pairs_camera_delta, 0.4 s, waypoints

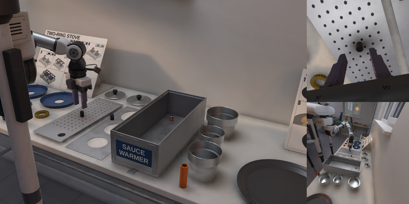R -302 7 1239, -3 91 41, 75 29 -59, 43. Base. Camera 1445, 2 -91 -41

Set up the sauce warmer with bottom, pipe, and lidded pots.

position x=+2 y=+36 z=+14 rotation rx=-0.6 ry=+0.5 rz=+0.0 grip=-18 | base forward=+0 left=+0 turn_left=+0.0
